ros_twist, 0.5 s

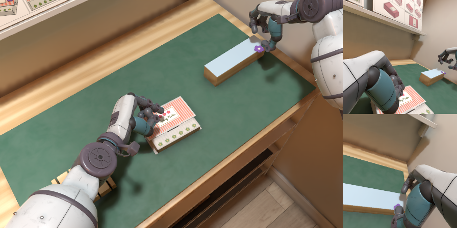R 698 -443 908, 8 11 -99, 95 -32 4, 23, tips 24 28 133, 25 88 135, 9 54 93. L 687 -42 890, -9 -78 -62, -91 32 -27, 0, tips 30 -55 100, 26 -59 153, 9 -54 93. Base. Camera 301 190 1579, 44 -31 -84, -61 -79 -2

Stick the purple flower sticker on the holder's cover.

right_twist: {linear: {x: -0.004, y: -0.012, z: -0.005}, angular: {x: 0.02, y: 0.01, z: -0.01}}
right_gripper: {position: 0.023}
right_thumb: {thumb_x: 0.000, thumb_y: 0.000, thumb_z: 0.000}
right_index: {index_x: 0.000, index_y: 0.000, index_z: 0.000}
right_middle: {middle_x: 0.000, middle_y: 0.000, middle_z: 0.000}
left_twist: {linear: {x: 0.000, y: 0.000, z: 0.000}, angular: {x: 0.00, y: 0.00, z: 0.00}}
left_gripper: {position: 0.000}
left_thumb: {thumb_x: 0.000, thumb_y: 0.000, thumb_z: 0.000}
left_index: {index_x: 0.000, index_y: 0.000, index_z: 0.000}
left_middle: {middle_x: 0.000, middle_y: 0.000, middle_z: 0.000}
cmd_vel: {linear: {x: 0.000, y: 0.000}, angular: {z: 0.000}}
